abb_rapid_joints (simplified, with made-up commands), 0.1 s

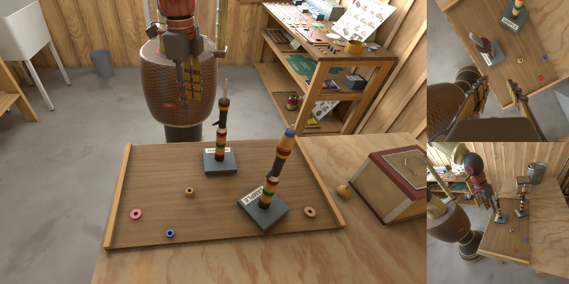R joints -19 8 16 109 6 45 -64, 497 184 273, 1 8 -100, 98 -19 -1, 46. Torso joints 265. Camera 1019 332 622, -72 -10 -69, -18 98 4
MoveAbsJ [-19.1,8.2,15.9,109.3,5.8,44.8,-64.2], v10, fine, tool0;
g_MoveTo 46.4;
Set_torso [265.2];

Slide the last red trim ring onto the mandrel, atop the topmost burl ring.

MoveAbsJ [-15.6,13.0,16.6,105.5,5.3,43.4,-65.9], v300, fine, tool0;
